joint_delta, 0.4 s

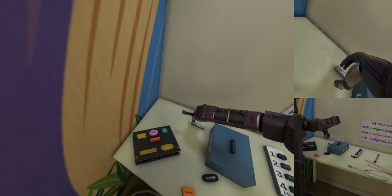R joints 95 34 -123 93 49 -56 97, 582 -155 870, -1 0 -100, 96 -27 -1, 39, tips 13 13 104, 20 65 105, 5 65 105, -8 34 56, -18 32 50. Torso joints 662. Base. Camera 132 22 1392, 73 21 -65, 28 -96 0

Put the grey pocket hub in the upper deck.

R434505512353510571441499t500500500i500500500m500500500r500500500l501500499 T504
